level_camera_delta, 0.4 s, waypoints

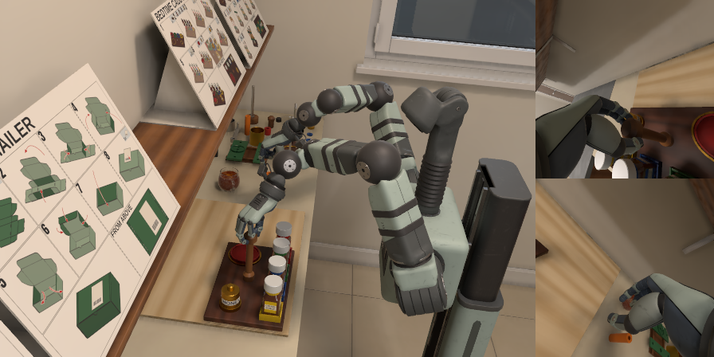R 55 796 1437, 0 100 0, -97 0 25, 14, tips 13 21 104, 13 58 105, 5 37 62, -8 34 55. L 3 812 1102, 1 100 -1, 75 0 66, 28, tips 13 -17 104, 19 -57 106, 5 -56 105, -8 -34 51. Base. Camera 977, 3 51 86, 100 -6 0

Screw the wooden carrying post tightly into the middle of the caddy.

R500500500t500500500i500499500m500499500r500500500 L499502502500583500485t500485497i499507498m500506498r500500497 B500500500
